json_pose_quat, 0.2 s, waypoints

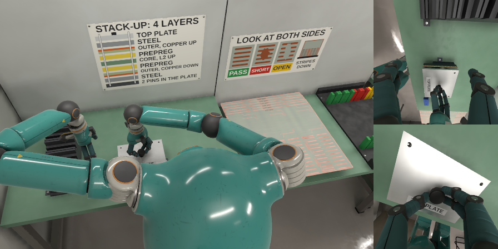R 352 206 102, -1 -2 -100, 57 -82 1, 21, tips 0 -19 145, 12 19 146, -12 20 146. L 315 377 183, 1 -16 -99, 100 8 0, 126, tips 0 75 146, 12 -74 146, -12 -74 147. Base. Camera -394 135 1115, 65 -11 -75, -13 -99 3
{"right": {"position": [0.352, 0.206, 0.102], "rotation": [0.009, 0.954, 0.298, -0.006], "gripper": 0.021, "thumb": [0.000, -0.019, 0.145], "index": [0.012, 0.019, 0.146], "middle": [-0.012, 0.020, 0.146]}, "left": {"position": [0.315, 0.377, 0.183], "rotation": [0.059, 0.676, 0.732, -0.058], "gripper": 0.126, "thumb": [0.000, 0.075, 0.146], "index": [0.012, -0.074, 0.146], "middle": [-0.012, -0.074, 0.147]}, "base": [0.000, 0.000, 0.000]}

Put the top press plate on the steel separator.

{"right": {"position": [0.351, 0.207, 0.101], "rotation": [0.010, 0.955, 0.298, -0.006], "gripper": 0.006, "thumb": [0.000, 0.006, 0.133], "index": [0.012, -0.001, 0.138], "middle": [-0.012, -0.001, 0.138]}, "left": {"thumb": [0.000, 0.076, 0.146]}}
